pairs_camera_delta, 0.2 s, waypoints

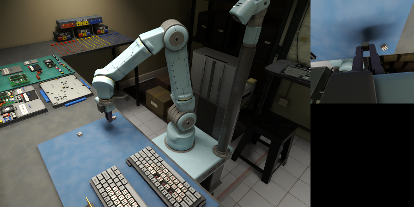R -208 68 938, 0 83 56, -67 -41 61, 15. Camera 1508, 1 -83 -56

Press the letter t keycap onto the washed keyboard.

position x=+31 y=+22 z=-37 rotation rx=-0.1 ry=+10.8 rz=+7.2 grip=-3
